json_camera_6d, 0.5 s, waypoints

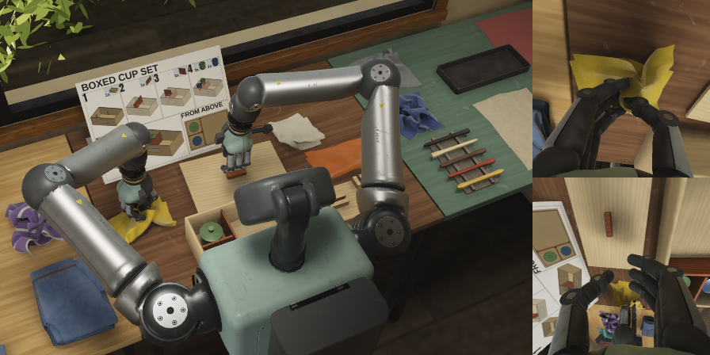R -98 -50 1797, -21 51 84, 40 82 -40, 20, tips 0 -20 145, 23 18 147, 0 18 147, -23 18 146. L -344 89 1818, -7 62 78, 85 -37 37, 1, tips 0 13 143, 23 2 144, 0 -5 146, -23 3 145. Base. Camera 1554, 5 -62 -78
{"right": {"position": [-0.098, -0.050, 1.797], "rotation": [0.894, -0.249, 0.373, 0.397, 0.824, -0.403], "gripper": 0.020, "thumb": [0.000, -0.020, 0.145], "index": [0.023, 0.018, 0.147], "middle": [0.000, 0.018, 0.147], "ring": [-0.023, 0.018, 0.146]}, "left": {"position": [-0.344, 0.089, 1.818], "rotation": [-0.518, -0.693, 0.502, 0.852, -0.367, 0.373], "gripper": 0.001, "thumb": [0.000, 0.013, 0.143], "index": [0.023, 0.002, 0.144], "middle": [0.000, -0.005, 0.146], "ring": [-0.023, 0.003, 0.145]}, "base": [0.000, 0.000, 0.000]}

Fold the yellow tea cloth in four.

{"right": {"position": [-0.098, -0.050, 1.797], "rotation": [0.894, -0.249, 0.373, 0.397, 0.824, -0.403], "gripper": 0.020, "thumb": [0.000, -0.020, 0.145], "index": [0.023, 0.018, 0.147], "middle": [0.000, 0.019, 0.146], "ring": [-0.023, 0.018, 0.146]}, "left": {"position": [-0.317, 0.047, 1.784], "rotation": [-0.518, -0.691, 0.505, 0.852, -0.365, 0.374], "gripper": 0.000, "thumb": [0.000, 0.007, 0.141], "index": [0.023, 0.003, 0.144], "middle": [0.000, 0.001, 0.144], "ring": [-0.023, 0.004, 0.144]}, "base": [0.000, 0.000, 0.000]}
